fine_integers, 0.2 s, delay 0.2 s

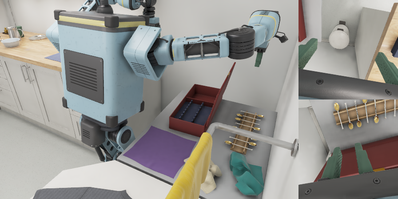R 419 -598 332, 0 0 -100, -100 -5 0, 26. L 365 4 386, 0 0 -100, 0 100 0, 110. Base. Camera -740 -751 750, 71 49 -50, 56 -83 -2
41950,-59827,33219,-22729,21642,-40,2622,36500,400,38581,23,-31413,13,11000,0,0,0

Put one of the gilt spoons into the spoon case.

42266,-59951,32511,-22743,21667,-111,2622,36480,366,38628,20,-31419,15,11000,3,-5,0
